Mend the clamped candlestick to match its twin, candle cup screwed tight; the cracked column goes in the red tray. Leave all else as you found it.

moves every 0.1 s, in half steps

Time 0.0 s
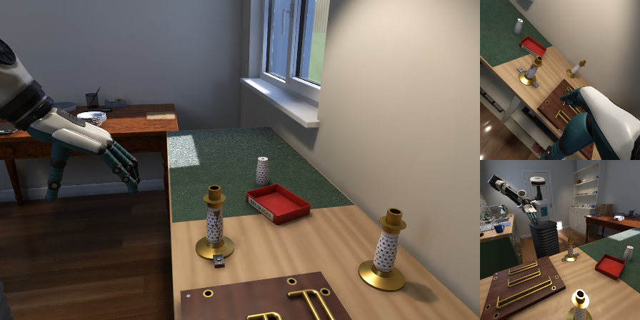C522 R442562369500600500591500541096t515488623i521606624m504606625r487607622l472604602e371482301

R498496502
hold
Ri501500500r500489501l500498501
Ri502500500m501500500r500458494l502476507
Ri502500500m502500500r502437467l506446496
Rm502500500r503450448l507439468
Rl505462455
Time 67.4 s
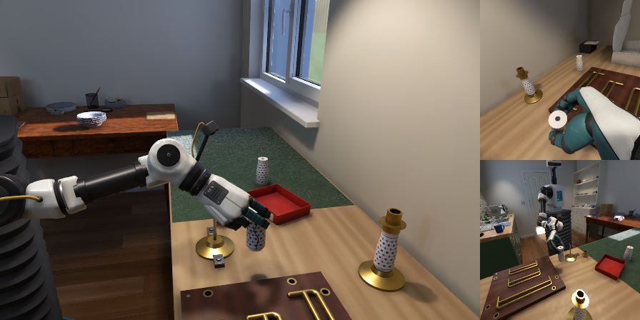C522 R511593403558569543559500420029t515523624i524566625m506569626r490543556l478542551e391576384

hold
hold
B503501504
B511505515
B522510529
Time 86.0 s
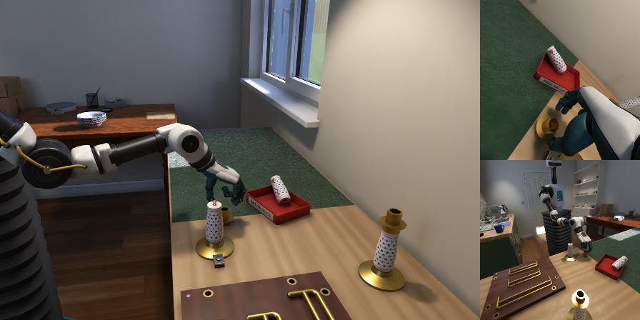C522 R491615456500600500594500535048t515515624i523578625m506579625r490540566l478539560e393573421

hold
hold
R496508502t500501500m500499500
R496518500t501506500i500497500m500497500r500500499l501501499
R496532500t500501500i500499500m500499500r500500501l501500500
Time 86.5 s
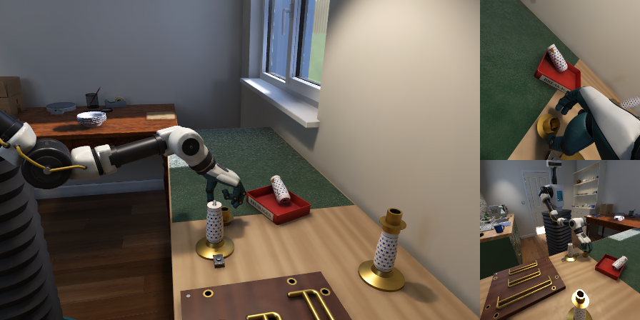C522 R491618456500600500594500535044t515518624i523577625m506577625r490540565l479539559e393573421

R498536500t500506499i500497499m500497499r500500499l500500499
R498530500t500499500i501500500m500499500r500500501l500500501
R498516500
R496504500i500501500
R496500500
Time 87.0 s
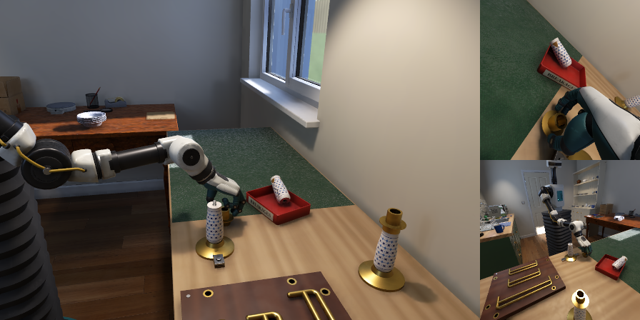C522 R491623456500600500594500535043t515518624i524576625m506576625r490540566l479539560e393573421

hold
hold
Rt500512500i500489501m500488500
hold
Rt500511500i500489500m500492500
Rt500504500m500499500
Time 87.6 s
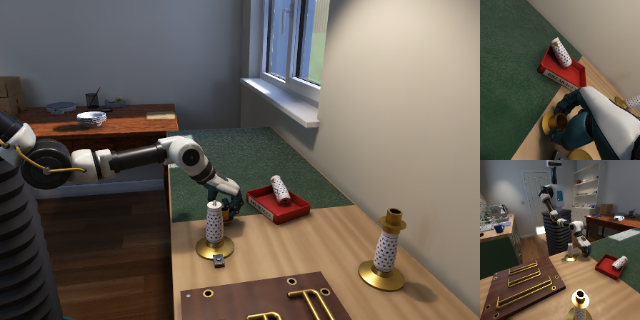C522 R491623456500600500594500535025t515527625i524567626m506566626r490540566l479539560e393573421

Rt501510497i499494498m500495498r500500498l500500499
Rt502519494i498490497m500490496r500500497l500500497
R498492500t502516494i499491497m500491496l501500497
R498482500t501516496i499490498m500491497r500500497
R498464500500498498500t501515496i499491498r500500497l501501497
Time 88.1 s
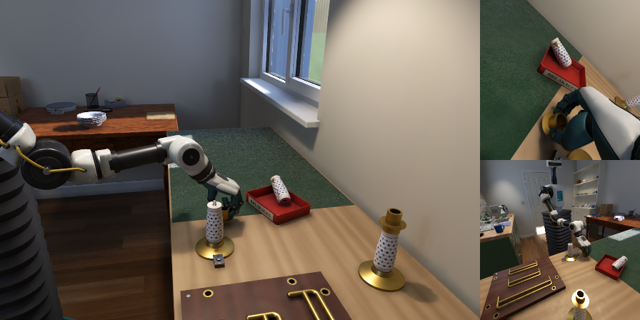C522 R491623456500600500594500535022t516528624i524566626m506565625r490540563l479539557e393573421

R498444496500492498500r500500497
R496424488500480500500m500493498r500500497l500500498
R494412478500464500500m500493497r500500497l500500498
R494404468500450500500
R492402460500436500500t501517495i498491497m500492497r500501497l500501498
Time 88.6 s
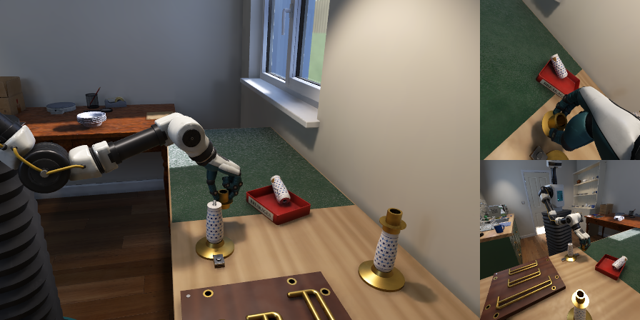C522 R491606452500600500584500554022t516528624i524565626m506565625r490540559l479540553e396573415

R492400456500428500500
R492404454500426500500t501516495l500501498
R490418454500426502500i499492498r499501499
R490434454500426502500
R490456454500426502500
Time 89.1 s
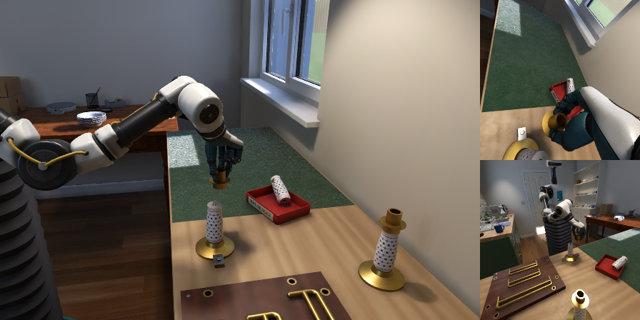C522 R489586441500600499538500593022t516528624i524565626m506565625r490542556l478541551e409563399

R492476454502426502500t501517495i498491497r500502499l500501500
R492488454502426500500
R492494454502428500500
R490500460500436500500
R492506468500448500500t501518495i499490498m500491497
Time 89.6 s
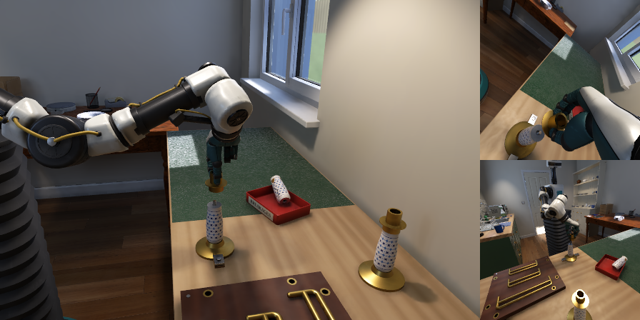C522 R487584429500600501478500598022t516528624i524565625m506565625r490543556l478542551e419550397

R492508478500464500500
R494508488500478500500i498490497
R494506496t501517495
Rt501516495i498492497
R496496500498500500500t500515496i499492498m499493497
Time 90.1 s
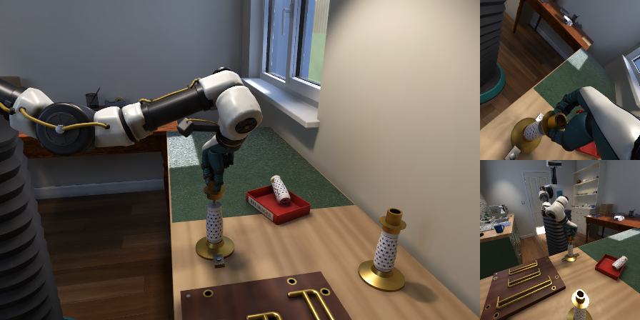C522 R487587426500600501461499592022t516528624i524565625m507565626r490543556l478542551e421546399

hold
Rt501516496m500492497
hold
hold
hold
R494496500t500515496m499493497
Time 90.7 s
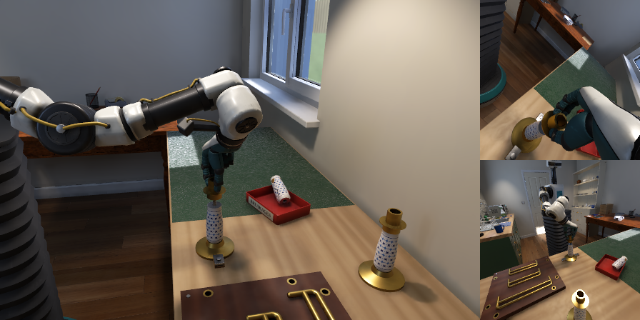C522 R487586426500600500461500592022t515528624i524565626m507565626r490543556l478542551e421546400

Rt500514496i498493498
hold
hold
Rt501515496
R496498502
R498500502
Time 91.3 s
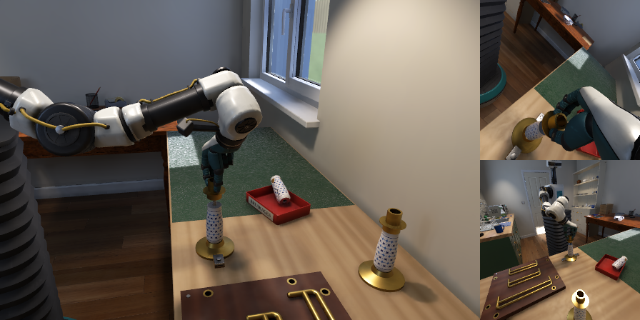C522 R487587426500600500461500592022t515528624i524565626m505565625r490543556l478542551e421546400

R498502502
R496504500
R496504500
R496504500
R496504500
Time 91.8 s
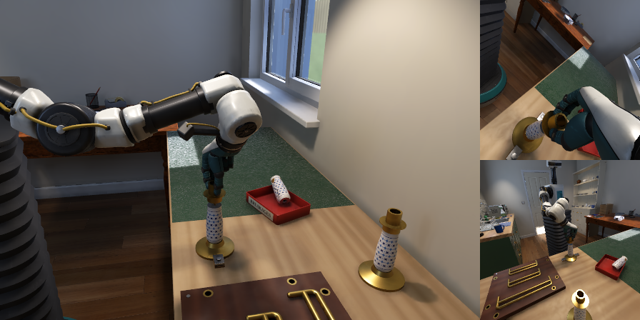C522 R487589426500600500461500592022t515528624i524565626m505565625r490543556l478542551e421546400

R496506502
R496506500
R496504500
R496500500
hold
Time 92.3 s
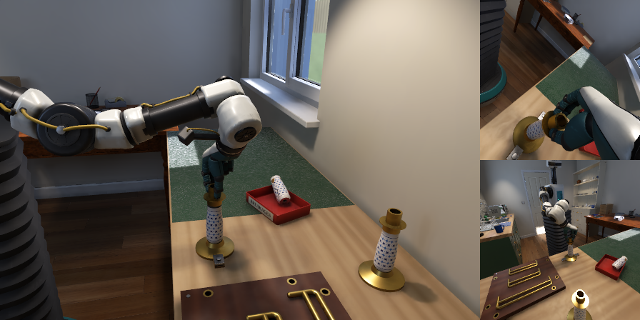C522 R487591426500600500461500592022t515528624i524565626m505565625r490543556l478542551e421546400

hold
R496496502500516500500
R496496500500536500500
R496498500500566498500
R496498500500586498500
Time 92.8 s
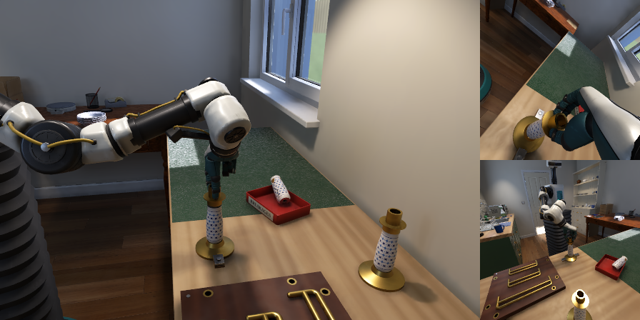C522 R487591426500600500490500600022t515528624i524565626m506565625r490543556l478542551e416553394

R496496500500600500500t500516496i499492498
R496498502500608500500
R496498502500612500500
R496498502500614498500
R496498502500616498500t502515496
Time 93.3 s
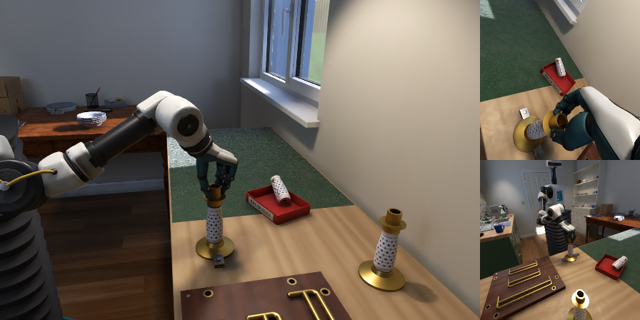C522 R486591426500600500566500575022t513528624i524565626m506566625r490543556l478542551e401569384

R496498502500618500500t502514496
R498498502500620500500
R498498502500618500500t503514496
R498498502498618500500
R498498502498618502500
